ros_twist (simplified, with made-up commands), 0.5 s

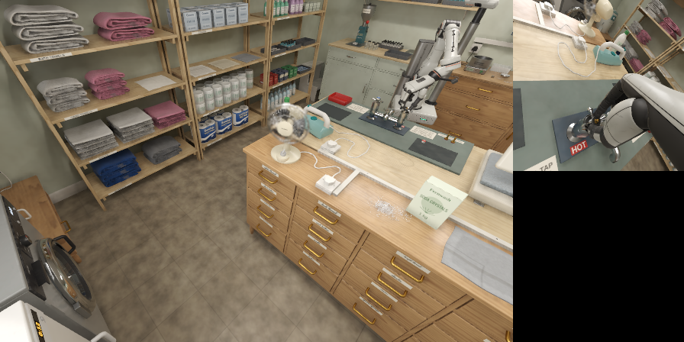R 571 -105 1019, 0 0 -100, 41 -91 0, 8, tips 21 44 177, 22 84 178, 9 63 94, -14 58 83, -30 58 75. Base. Camera 2167 -401 1662, -69 -30 -66, -42 91 2

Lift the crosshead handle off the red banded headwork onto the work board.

twist: {linear: {x: 0.001, y: 0.001, z: 0.060}, angular: {x: 0.00, y: 0.00, z: 0.00}}
gripper: {position: 0.000}
thumb: {thumb_x: 0.000, thumb_y: 0.000, thumb_z: 0.000}
index: {index_x: 0.000, index_y: 0.000, index_z: 0.000}
middle: {middle_x: 0.000, middle_y: 0.002, middle_z: -0.007}
ring: {ring_x: 0.001, ring_y: 0.003, ring_z: -0.003}
little: {little_x: -0.001, little_y: 0.002, little_z: -0.004}
cmd_vel: {linear: {x: 0.000, y: 0.000}, angular: {z: 0.000}}
